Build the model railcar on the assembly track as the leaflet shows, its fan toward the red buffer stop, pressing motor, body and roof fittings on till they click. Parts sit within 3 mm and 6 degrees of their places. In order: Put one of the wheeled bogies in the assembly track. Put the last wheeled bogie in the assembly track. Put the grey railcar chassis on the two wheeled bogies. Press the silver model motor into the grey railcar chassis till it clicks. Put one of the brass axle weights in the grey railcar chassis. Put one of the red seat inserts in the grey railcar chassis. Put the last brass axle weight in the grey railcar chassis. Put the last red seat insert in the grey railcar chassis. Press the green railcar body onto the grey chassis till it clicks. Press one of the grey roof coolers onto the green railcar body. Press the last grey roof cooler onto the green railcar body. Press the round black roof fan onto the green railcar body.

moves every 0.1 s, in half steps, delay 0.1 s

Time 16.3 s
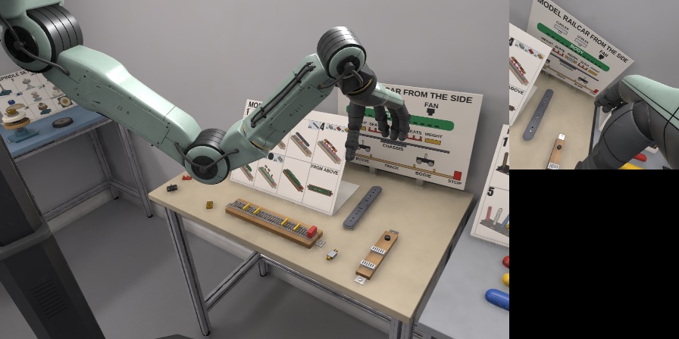C531 R549606437500600500578500563115t519487648i527625649m505626650r484626645e461599427

hold
Rm500498500
Ri497500500m500477498r500488501
Ri495500500m501448482r500451492
Ri493500499m502436455r502430465
Rm502455450r503441438
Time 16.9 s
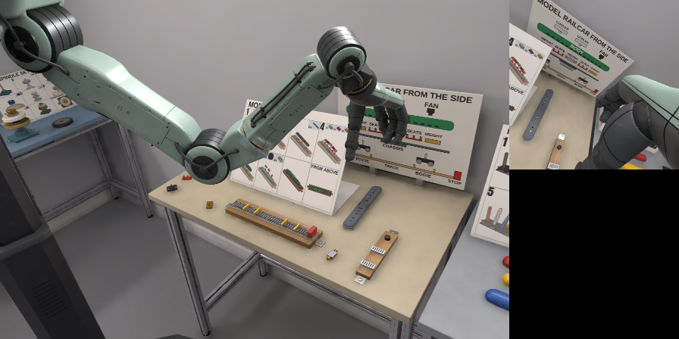C531 R549606437500600500578500563086t519487647i521622649m506562618r484562623e461599427

Rm502481465r503474446
Rm501496487r501495471
Rm500498492r500500491
Rm500500494
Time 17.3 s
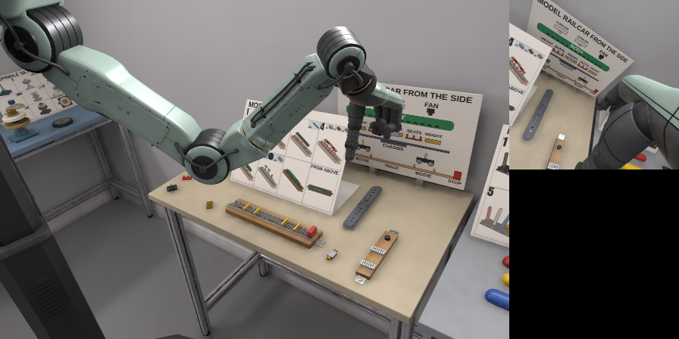C531 R549606437500600500578500563081t520487647i520621650m508553594r486548581e461599427

R500506500m500500496
R500518500e500518500
R500530500e502532501
R500530500e502534501
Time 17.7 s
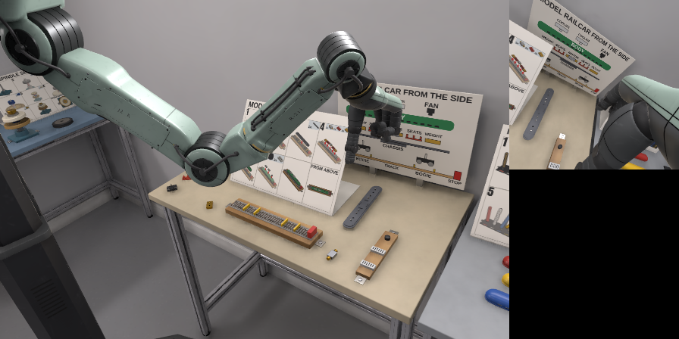C531 R549610437500600500578500563081t520487647i520621650m508553590r487548580e461603427

R500518500e502522501
hold
hold
hold
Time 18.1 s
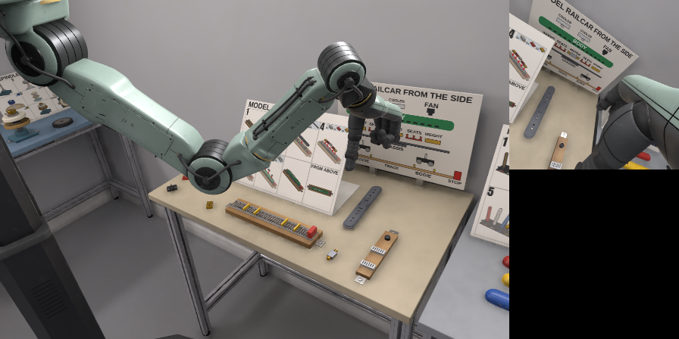C531 R549612437500600500578500563081t520487647i520621650m508553590r487548580e461606427

hold
hold
R481510515t500503501i500498500
R458520532500498500500t500506501i500494500
R437528546498496499500t500509501i500492500
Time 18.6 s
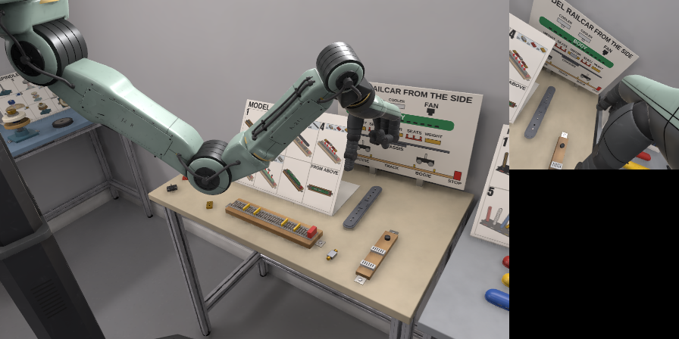C531 R547613439500600500578500563077t520488648i520617651m508553590r487548580e458609429

R426532556498494499500t500510500i500493499
R420536561498492499500t500510500i500493499
R418538562500492500500t500510500i500491500
R418540562500492500500t500511500i500490496
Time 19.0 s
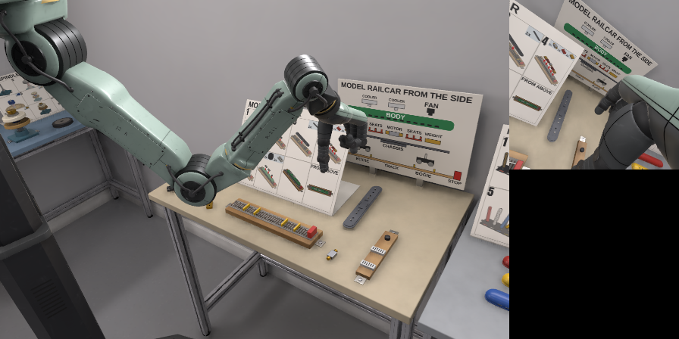C531 R528622453502600499574500567057t520503649i520606650m508553590r487548580e444622436

R418538562499490502500t500510497i500490490
R418538562499488502500t500511490i501491485
R418538562500486500500t501511484i502491485
R418538562500486500500t502508484i501496492
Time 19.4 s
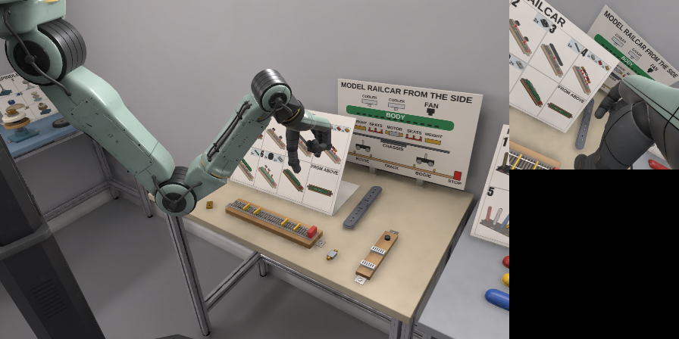C531 R512629465503600498569500572037t520516642i521593637m508553590r487548580e428631441

R420536562501484502500i501496496
R420534562501482502500t501505495i501497499
R420534562501478502500
R418534562501476502500
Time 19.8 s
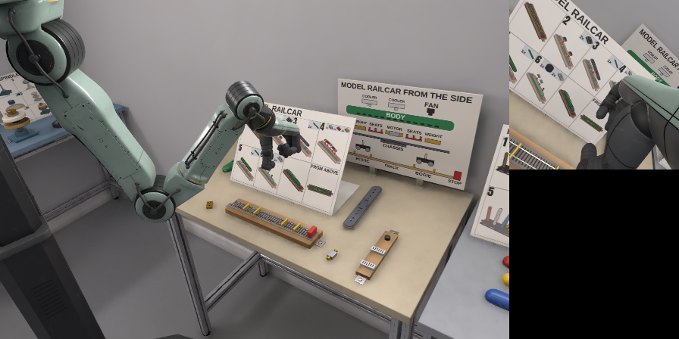C531 R494637479503600498559500581027t522524629i522587631m508553590r487548580e412636445

R418534562501474502500t499497501
R418532562501470502500t500501500
R418530562503470503500
R417532559503468505500
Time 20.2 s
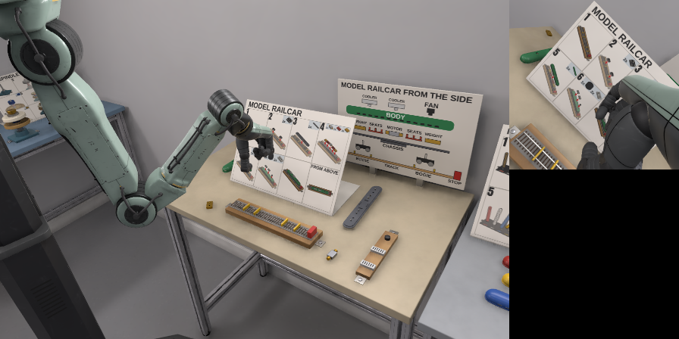C531 R475644492502600499541500591025t522525629i523586631m508553590r487548580e399639445

R415532557501468504500
R413532556501468502500
R411532556503470503500
R410532551503472503500
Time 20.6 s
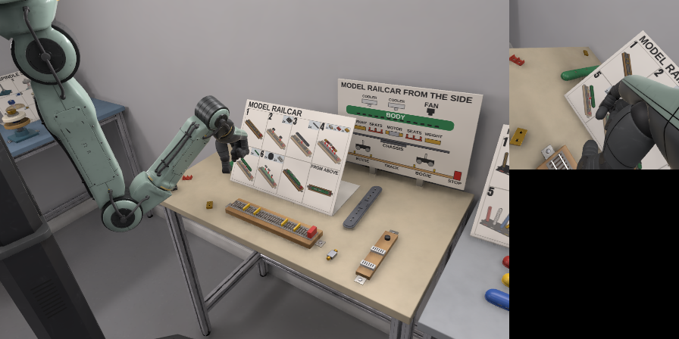C531 R456651505501600499518501598024t522527629i523586631m508553590r487548580e389639442

R409532549501474502500
R408532547501476502500
R408534545503476503500
R409536543504478501500
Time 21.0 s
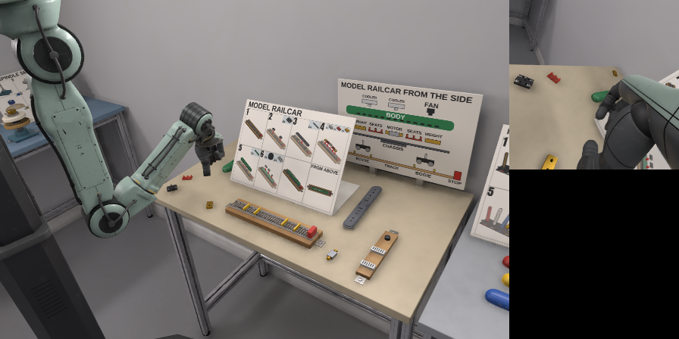C531 R433659517500600499496501600024t522527629i523586631m508553590r487548580e381639437

R407536542502480501500
R407536542502482501500
R409536541502484501500
R415536536501486502500
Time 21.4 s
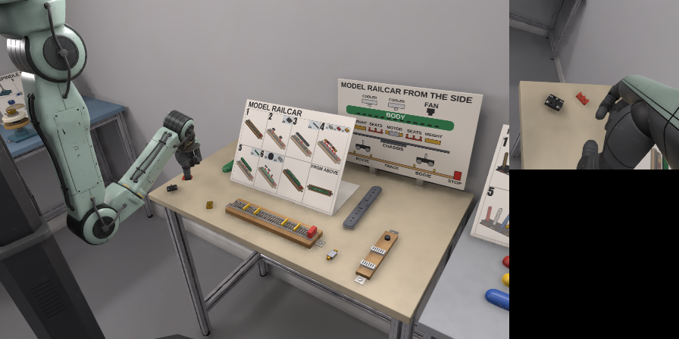C531 R415666525501600499484501599024t522527629i523586631m508553590r487548580e379639430

R424534532503488503500
R445530524504490501500
R465522515
R481512509501498502500
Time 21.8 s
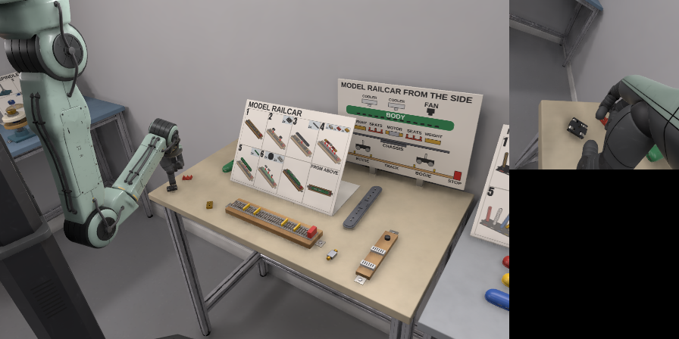C531 R400673531501600499475501597024t522527629i523586631m508553590r487548580e380638426

hold
hold
hold
R500520508502498501500
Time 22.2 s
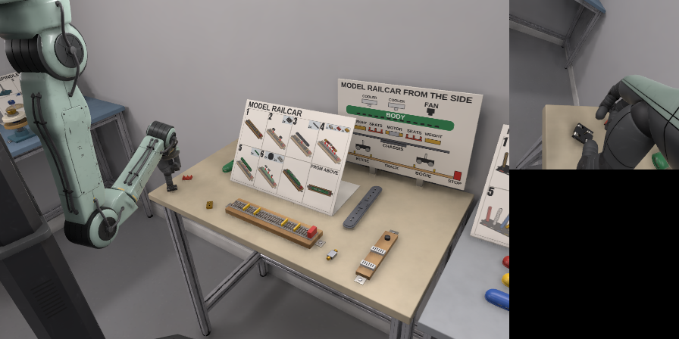C531 R399674531500600500475500597024t522527629i523586631m508553590r487548580e380638426

R499540516502496501500
R499546512
R499542504
R500532500
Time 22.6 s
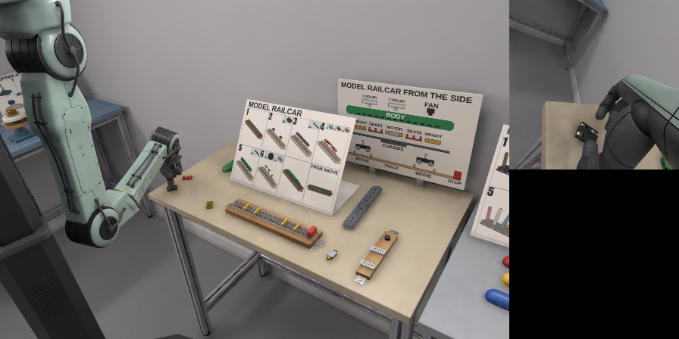C531 R399682534499600500473500596024t522527629i523586631m508553590r487548580e381638427

R500520500
R500512500
hold
hold
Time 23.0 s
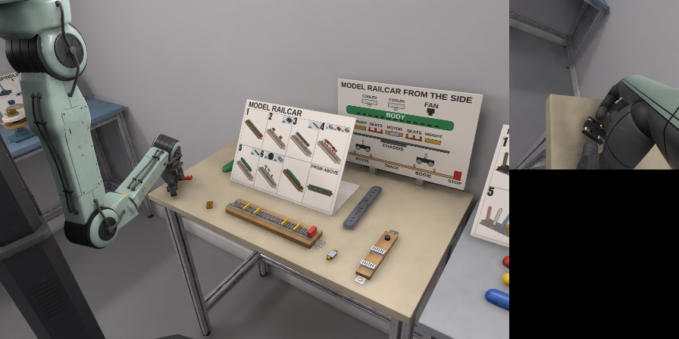C531 R399686534500600501473499596024t522527629i523586630m508553590r487548580e380638426

Rt500501500i500498500
R500500500500498500500t500505500i500495500
hold
Ri500495500
R500500500500502500500t500502500i501495500
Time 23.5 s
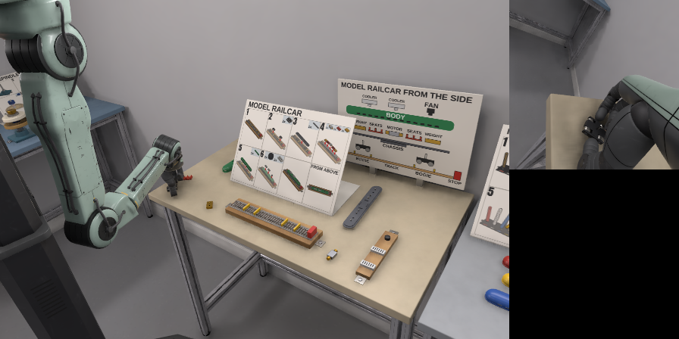C531 R399686534500600501472499596017t522531629i523582630m508553590r487548580e380638426

Ri501495500
Rt500502500i501495500
Rt500503500i500495500
Rt500500499i500499499m500500499
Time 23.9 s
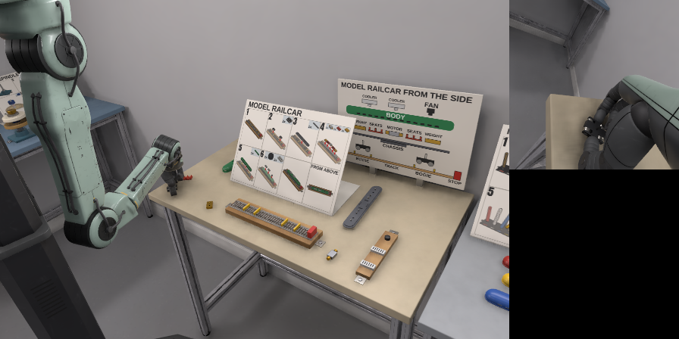C531 R399686534499600501473499596013t522533629i524576631m508553590r487548580e380638426

Rt500502498i500498498m500500497r500501497
Rt501503498i501497498m500500496r500500496
R500498500t501504499i501496499m500500496
R500494500m500500496r500500497
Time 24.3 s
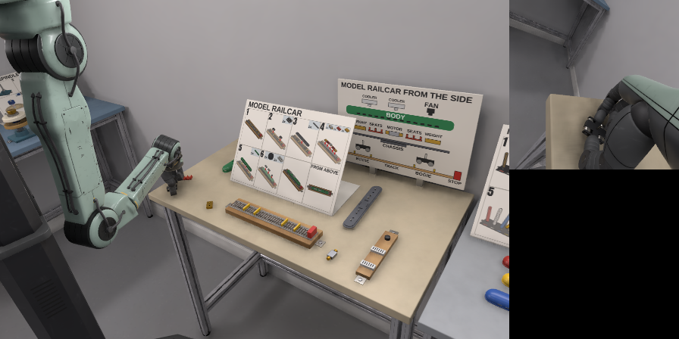C531 R399686534500600501473499596011t523534628i524576630m508553586r487548576e380638426

R500490500i500495499m500500496r500500497
R500486500t499503499m500500496r500500497
R500482500m500500496r500501497
R500488500i501495498m500500496r500501497
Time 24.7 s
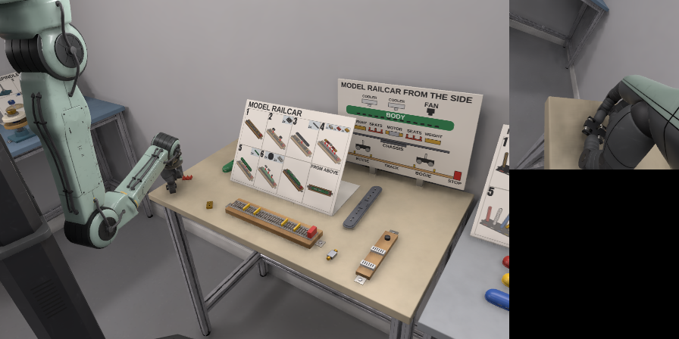C531 R399683534500600501473499596011t522534629i523576631m508553581r487549572e380638426

hold
Rm500501497r500501497
hold
R504498499
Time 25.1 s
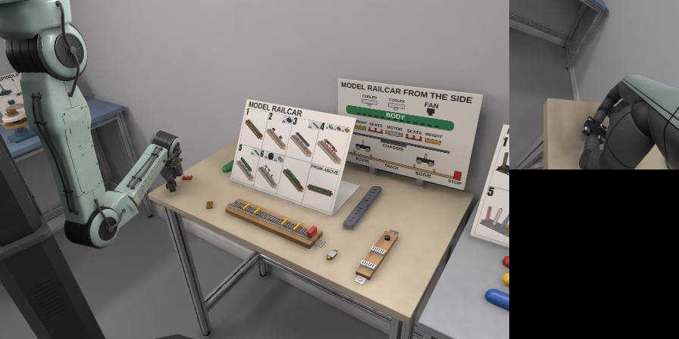C531 R399683534500600501473499596011t522535629i524576631m508554577r486550569e381638427

R518488495499506502500r500502499
R538478490499512504500
R565478483498520508500
R586480477497526512500
